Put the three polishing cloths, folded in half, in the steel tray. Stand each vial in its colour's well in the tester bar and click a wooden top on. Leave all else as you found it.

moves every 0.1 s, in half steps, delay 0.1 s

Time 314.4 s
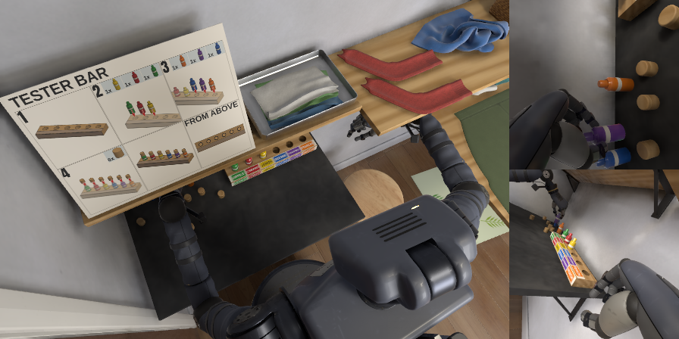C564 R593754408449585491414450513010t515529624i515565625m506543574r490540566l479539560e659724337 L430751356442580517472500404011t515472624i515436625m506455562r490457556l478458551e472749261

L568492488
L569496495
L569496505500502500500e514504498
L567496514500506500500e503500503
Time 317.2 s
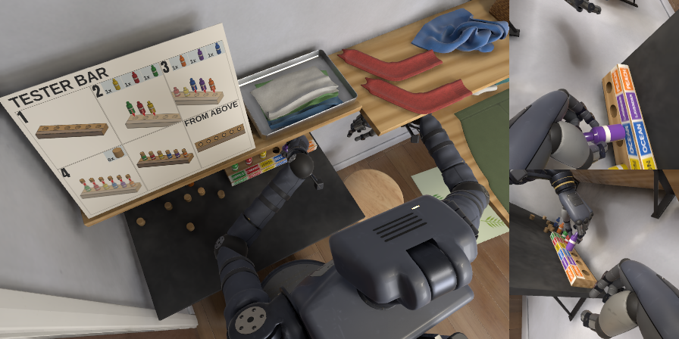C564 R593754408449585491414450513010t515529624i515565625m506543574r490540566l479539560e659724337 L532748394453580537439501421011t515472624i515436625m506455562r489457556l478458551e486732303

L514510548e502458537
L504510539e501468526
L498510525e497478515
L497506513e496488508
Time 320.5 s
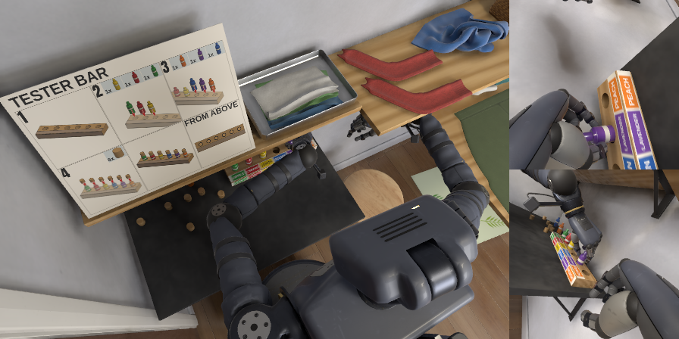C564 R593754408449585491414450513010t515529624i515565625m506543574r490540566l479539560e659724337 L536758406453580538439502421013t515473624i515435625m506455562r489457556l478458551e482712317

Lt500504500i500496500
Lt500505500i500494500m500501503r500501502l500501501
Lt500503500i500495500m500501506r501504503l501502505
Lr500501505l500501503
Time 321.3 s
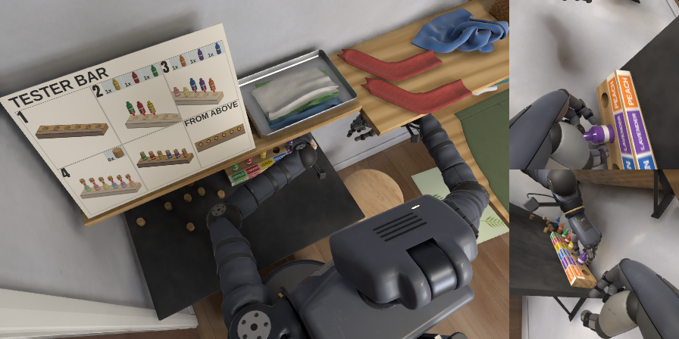C564 R593754408449585491414450513010t515529624i515565625m506543574r490540566l479539560e659724337 L536758406453580538439501421022t515479624i515428625m506456573r490459563l479462557e482712317

Lm500500501r500500502l500500502
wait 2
L509490492m500500501r500501501l500499501
L518482485
L526478475
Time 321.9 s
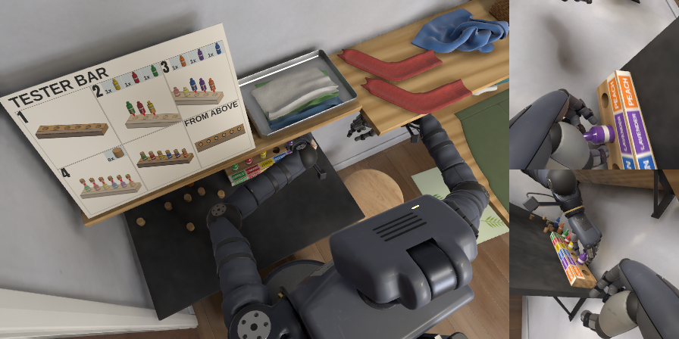C564 R593754408449585491414450513010t515529624i515565625m506543574r490540566l479539560e659724337 L537757405453580538439501421022t515479624i515428625m506456574r490460566l478461559e482712318

L530478467
L521486456
L507496450
L498504444
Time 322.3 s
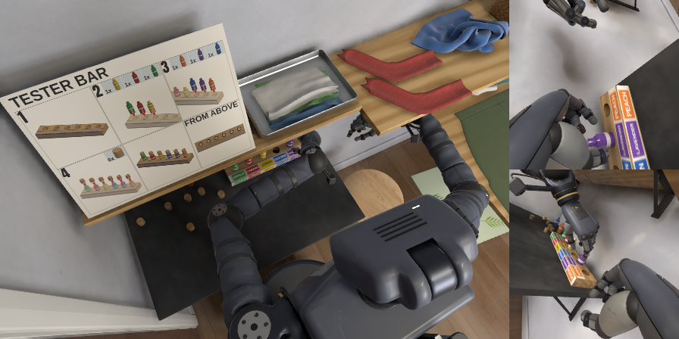C564 R593754408449585491414450513010t515529624i515565625m506543574r490540566l479539560e659724337 L542753398453580538439502421022t515479624i515428625m506456574r490460566l478461560e482713317

L494506443e473512483
L492506441e473510483
L494506443
L495506447
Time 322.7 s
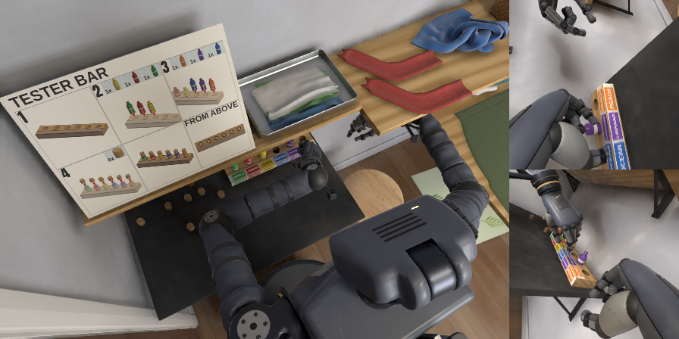C564 R593754408449585491414450513010t515529624i515565625m506543574r490540566l479539560e659724337 L541754384453580538439502421022t515479624i515428625m506456574r490460566l478461560e475717312

L494506453
L495506463
L497504474
L500500487
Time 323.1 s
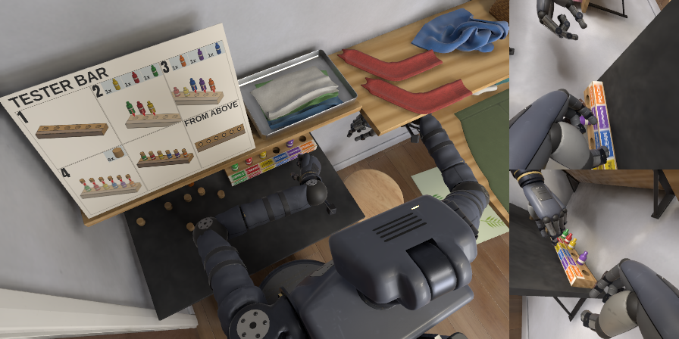C564 R593754408449585491414450513010t515529624i515565625m506543574r490540566l479539560e659724337 L540755375453580538439502421022t515479624i515428625m506456574r490460566l478461560e472719309

hold
L500500500
hold
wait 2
L500496500499500498500
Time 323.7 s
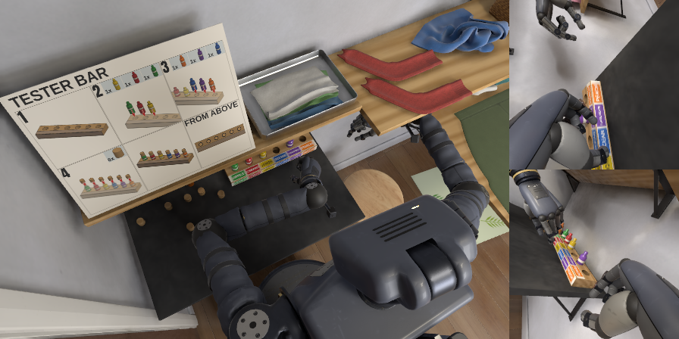C564 R593754408449585491414450513010t515529624i515565625m506543574r490540566l479539560e659724337 L540756373453580538439502421022t515479624i515428625m506456574r490460566l478461560e472720308

L498492501497500497500e499508493
L496488501498502494500e500520484
L493486501496502493500e498526478
L487482503495500491500e499528474
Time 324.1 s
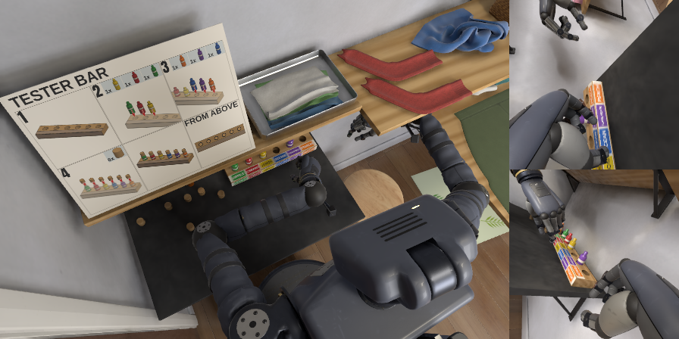C564 R593754408449585491414450513010t515529624i515565625m506543574r490540566l479539560e659724337 L540754373455581537438502421022t515479624i515428625m506456574r490460566l478461560e472722307

L481480505495500488500e500532469
L471480506497500487500e498538463
L460480505497500487500e499540459
L447480505498500488500e501542452
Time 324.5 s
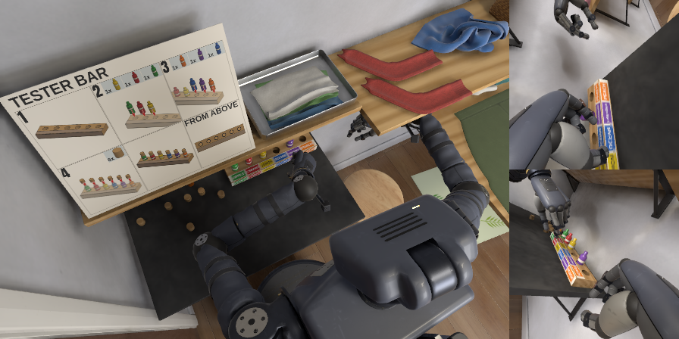C564 R593754408449585491414450513010t515529624i515565625m506543574r490540566l479539560e659724337 L536750374463586534438504421022t515479624i515428625m506456574r490460566l478461560e471729300

L436484504498500488500e502542446
L422490500499498490500e502542443
L408494496502494493500e503540438
L396500491503494495500e504538434
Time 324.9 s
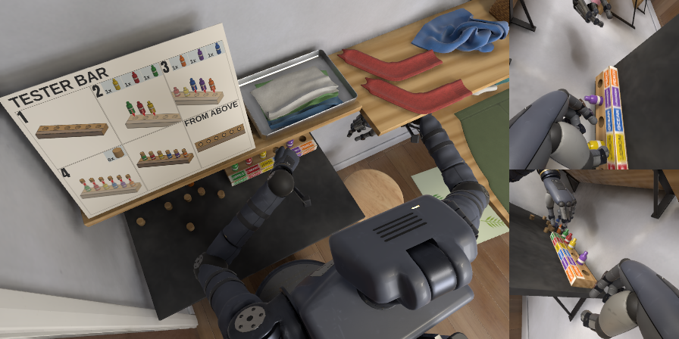C564 R593754408449585491414450513010t515529624i515565625m506543574r490540566l479539560e659724337 L519746375471590533440509421022t515479624i515428625m506456574r490460566l478461560e471740285

L387504483503492497500e506534432
L380510472503490500500e505532431
L378514464504490505500e506528430
L376518455502490509500e506522430
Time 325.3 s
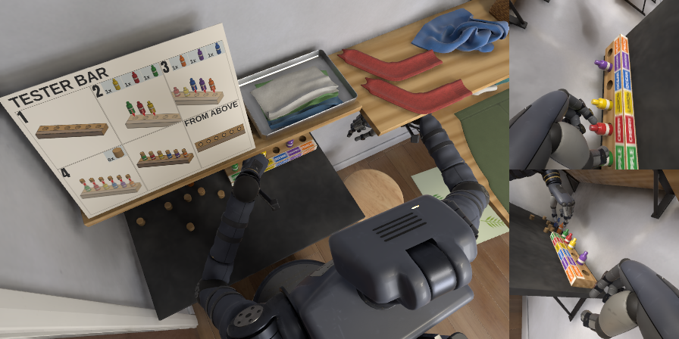C564 R593754408449585491414450513010t515529624i515565625m506543574r490540566l479539560e659724337 L497747372471590533444512418022t515479624i515428625m506456574r490460566l478461560e472746273

L378518448501490510500e508518431
L383518441500490513500e507514434
L392516436500490513500e507510437
L400514437499490514500e507508442
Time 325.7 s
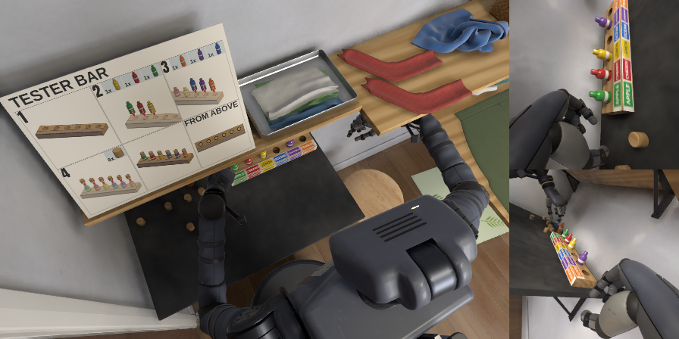C564 R593754408449585491414450513010t515529624i515565625m506543574r490540566l479539560e659724337 L469751360463587532450510414022t515479624i515428625m506456574r490460566l478461560e473750257

L412510438497492515500e506504451
L426508442497494515500e505502456
L439504449497494513500e505502462
L451502457498494510500e504500471
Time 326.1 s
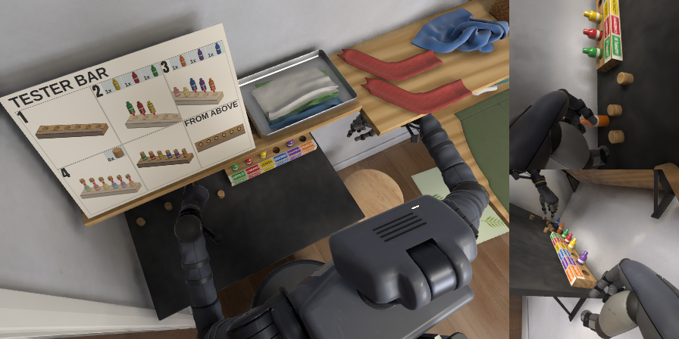C564 R593754408449585491414450513010t515529624i515565625m506543574r490540566l479539560e659724337 L447754345451582528454503411022t515479624i515428625m506456574r490460566l478461560e475751244

L463502468498496507500e503500479
L479502481500498506500e503500487
L491500492e500500494
L497500497498500501500
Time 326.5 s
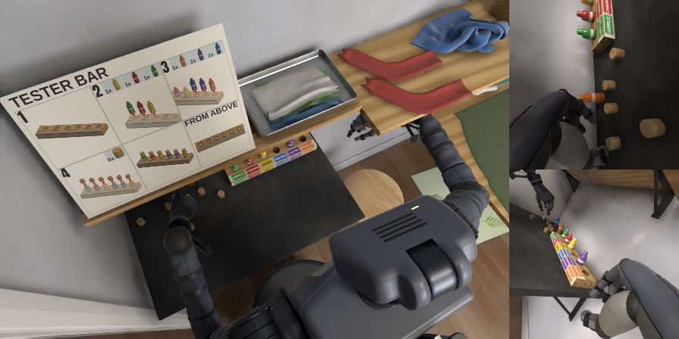C564 R593754408449585491414450513010t515529624i515565625m506543574r490540566l479539560e659724337 L440754339446580527456501410022t515479624i515428625m506456574r490460566l478461560e475751240

L500500500
hold
hold
L495500504
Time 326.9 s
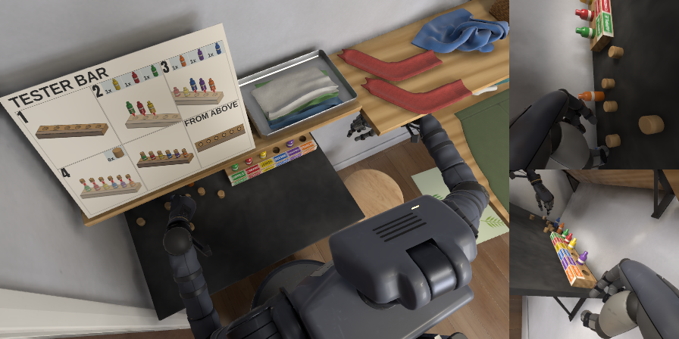C564 R593754408449585491414450513010t515529624i515565625m506543574r490540566l479539560e659724337 L440754339446580526456500410022t515479624i515428625m506456574r490460566l478461560e475751240

L488500507
L480500514
L471500519
L468502521
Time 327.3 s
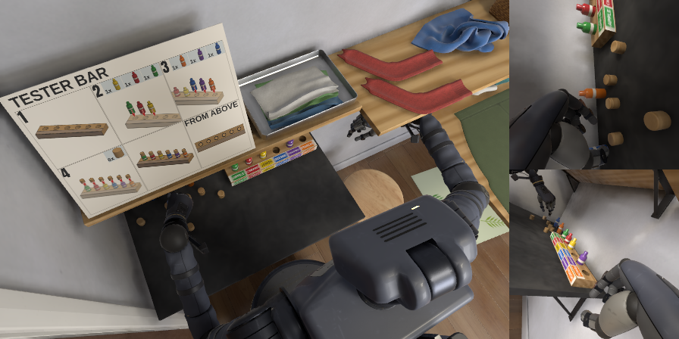C564 R593754408449585491414450513010t515529624i515565625m506543574r490540566l479539560e659724337 L437754341446580526456500410022t515479624i515428625m506456574r490460566l478461560e473751242

L468502521
L468500521
L468500521
L468502521
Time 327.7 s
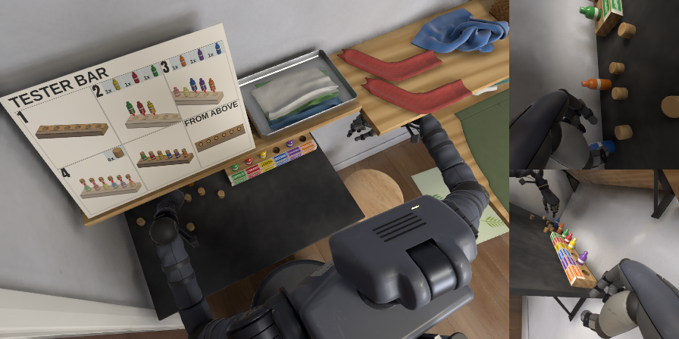C564 R593754408449585491414450513010t515529624i515565625m506543574r490540566l479539560e659724337 L428754347446580526456500410022t515479624i515428625m506456574r490460566l478461560e468748248

L468502521e491494526
L467500523
L470500523
L470504520
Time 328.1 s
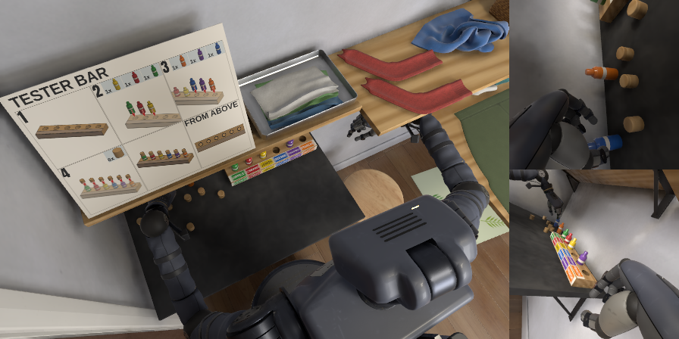C564 R593754408449585491414450513010t515529624i515565625m506543574r490540566l479539560e659724337 L422755351446580526456500410022t515479624i515428625m506456574r490460566l478461560e465747252

L470512517
L472516513
L476518512
L482516510
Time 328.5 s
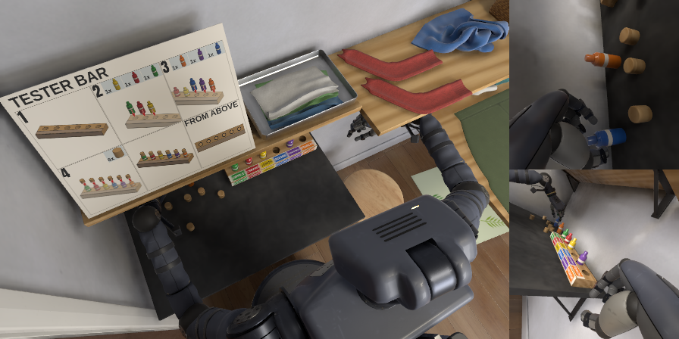C564 R593754408449585491414450513010t515529624i515565625m506543574r490540566l479539560e659724337 L416758355446580526456500410022t515479624i515428625m506456574r490460566l478461560e463745256

L487512506
L491506502
L496502501
hold
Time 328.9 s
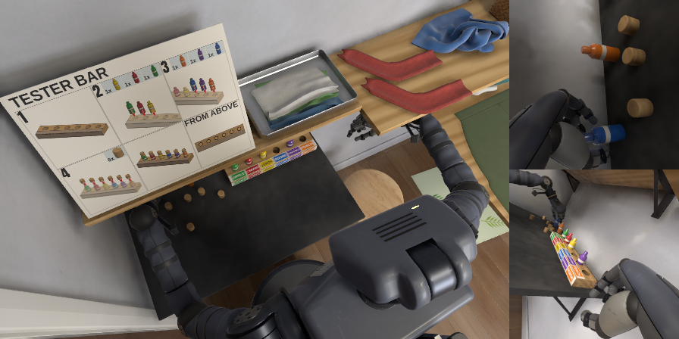C564 R593754408449585491414450513010t515529624i515565625m506543574r490540566l479539560e659724337 L413760356446580526456500410022t515479624i515428625m506456574r490460566l478461560e462744258

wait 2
Lt500496500i499505500
hold
Lt500496500i500505500
Lt500497500i500506500
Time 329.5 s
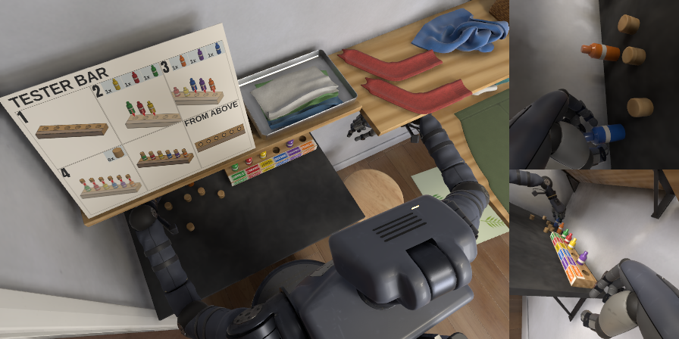C564 R593754408449585491414450513010t515529624i515565625m506543574r490540566l479539560e659724337 L413760356446580526456500410016t515475624i515432625m506456574r490460566l478461560e462744258

Lt500497500
Lt500497500i501506500
Lt501500500i500503499
Lt500496499i501507498m500500499r500500499l501500499
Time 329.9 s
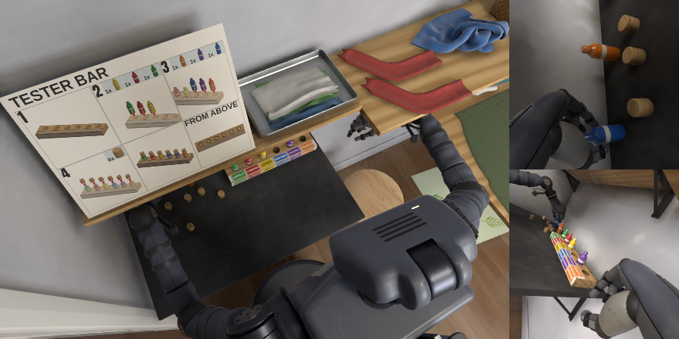C564 R593754408449585491414450513010t515529624i515565625m506543574r490540566l479539560e659724337 L413760356446580526456500410013t515474624i515436626m506456574r490460566l478461560e462744258

Lt501491498i502510497m500500497r500500497l501500497
Lt501488497i502510497
Lt501488497i502511497m500500497r500500497l501500497
Li501511497m500500497r500500497
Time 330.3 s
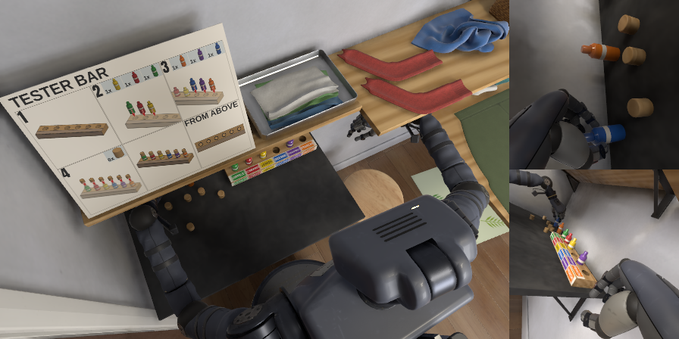C564 R593754408449585491414450513010t515529624i515565625m506543574r490540566l479539560e659724337 L413760356446580526456500410011t515473624i516437625m506456572r490460563l479461557e462744258

Lm500500497r500500497l501500498
Lm500500497r500500497l500500498
hold
Lm500500497r500499497l500500498
hold
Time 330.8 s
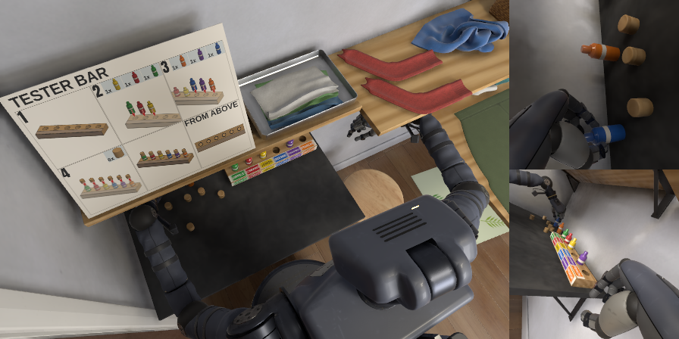C564 R593754408449585491414450513010t515529624i515565625m506543574r490540566l479539560e659724337 L413760356446580526456500410011t515473624i515437625m507456566r490460558l479461553e462744258

Lm500500497l500499498
hold
L503490497m500499498r499499499l500499499
L509476495
L521464490
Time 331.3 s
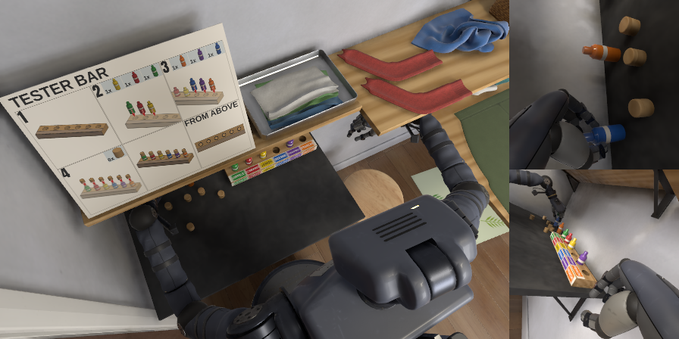C564 R593754408449585491414450513010t515529624i515565625m506543574r490540566l479539560e659724337 L414758356446580526456500410011t515473624i515437625m507455564r490459557l478460552e461744257

L536456483m500500499r500498499l500499499
L551462480
L562474484e526516491
L568486490
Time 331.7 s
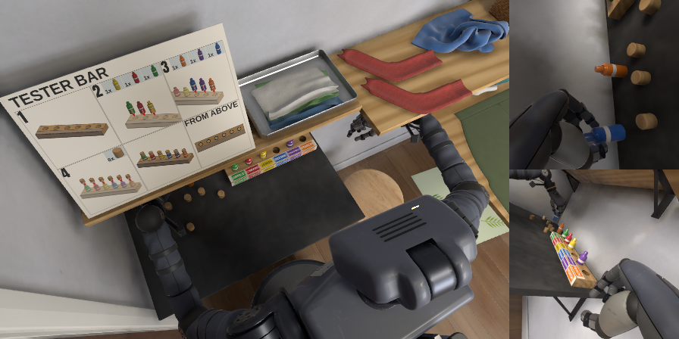C564 R593754408449585491414450513010t515529624i515565625m506543574r490540566l479539560e659724337 L425750352446580526456500410012t515473624i515437625m507455563r490457556l478459551e464746255

L573492496
L574496501
L574496504
L571498511
